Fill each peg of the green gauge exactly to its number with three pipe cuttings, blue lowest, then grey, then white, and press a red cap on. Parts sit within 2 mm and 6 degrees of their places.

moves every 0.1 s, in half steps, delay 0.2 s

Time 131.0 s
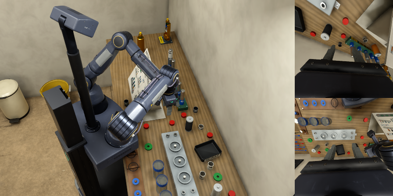C548 R525761467500600500474500597052e478711405 L540806520530591527435500576056e468715548

hold
R496500502 L498498503
hold
hold
L497530500
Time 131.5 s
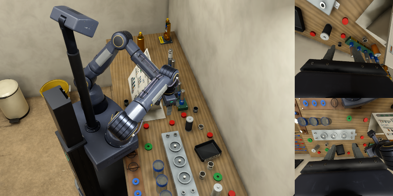C548 R525761467500600500474500597052e478711405 L539806521530591527435500576056e468715548

L497562500
L497584500e535534492
L497590500
L496594502498500499500
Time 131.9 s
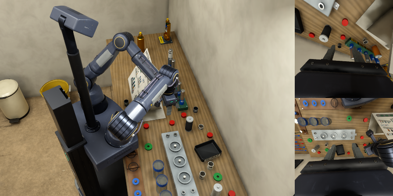C548 R525761467500600500474500597052e479711405 L539814521530591527435499576056e472718547

L497592500
L496594499
L497590500
L497580500e531548481
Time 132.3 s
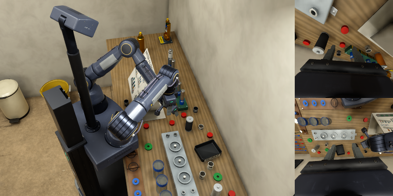C548 R525761467500600500474500597052e479711405 L539834521531592526435500576056e480728542

L497570500500500500460e527546486
L497556500500500500460e520538488
L499542502501500498460e514528488
L498522499e508516493
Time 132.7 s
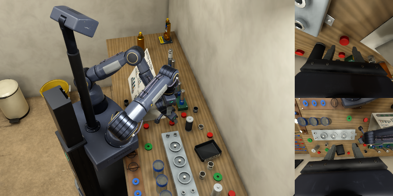C548 R525761467500600500474500597052e479711405 L539850521530592526435500576056e485737539

L498506499498502499460e502504497
hold
L497500500500500500500
hold
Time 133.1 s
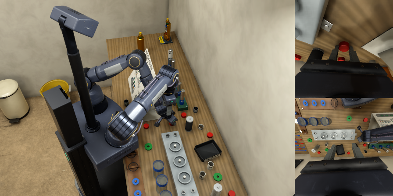C548 R525761467500600500474500597052e478711405 L539854521531591526435500576033e486738538

hold
hold
hold
R512516497499498504500 L497470500
R529538492497498510500 L497438500
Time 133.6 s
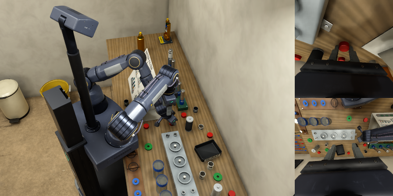C548 R525761467500600500474500597052e479711405 L539854521531591527435500576033e486738537

R547558489495496516500 L499404502
R557572486494494518500 L499390502
R564578484492494519500 L499380502e457440535
R564578484492494519500 L496384502e457446535
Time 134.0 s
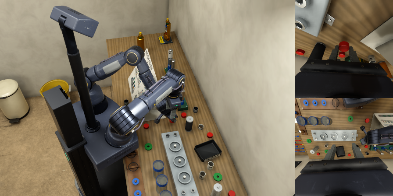C548 R532770466491600498472500596052e481703416 L540841521531591526435500576033e480728542

R563576481494496518500e560458688 L496386502
R564580477492496519500e587492684 L498384503
R560584469494494521500e610526648 L500394516
R560586463493494522500 L500406536500500500500
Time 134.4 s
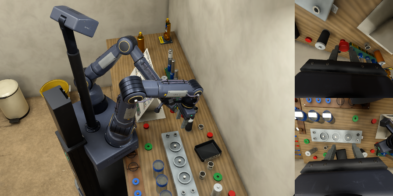C548 R546786462477597492469500595052e494695451 L539817521531591526435500576033e471717548

R554584458492494519500 L499438568
R547584453492494519500 L497466597
R539582447492494519500 L499486614
R537584440491494521500 L498488621
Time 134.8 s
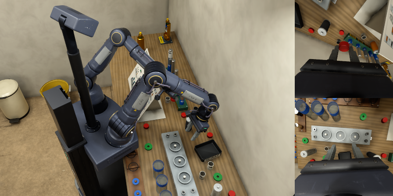C548 R558804454463592486465500594052e518707470 L540801531531591526435500576033e463712557

R534580435491494521500 L498490618
R531578432492494519500 L498488616
R529578431491494518500 L499490617e472508557
R529576434491494518500 L499488617e475512557
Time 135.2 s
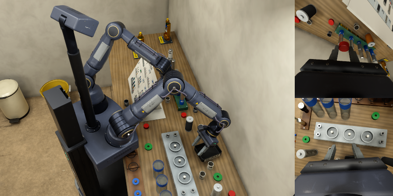C548 R567823439448582478460500592052e537727471 L540798558531591526435500576033e456711568

R526566441492494517500 L498490618
R519552454493496512500 L499488617
R510532472495498506500 L498488621
L498490618
